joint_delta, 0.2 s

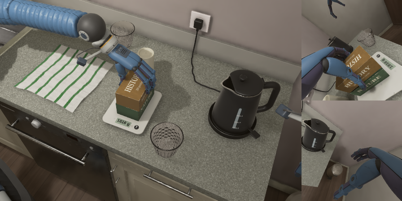R joints -4 119 21 99 106 -57 21, 702 -572 298, 0 0 -100, 100 0 0, 116, tips 15 -27 139, 23 111 142, 6 111 142, -11 111 137. L joints 96 39 -79 114 88 -50 5, 667 -37 105, 7 -20 -98, -33 92 -21, 92, tips 15 10 141, 23 -97 142, 6 -97 142, -10 -97 138. Torso joints 229. Camera 238 -537 853, 44 44 -78, 70 -71 0

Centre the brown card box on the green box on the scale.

R501500500500500499500500 L500498499498500498500486t500470501i499524498m500517498r501504500
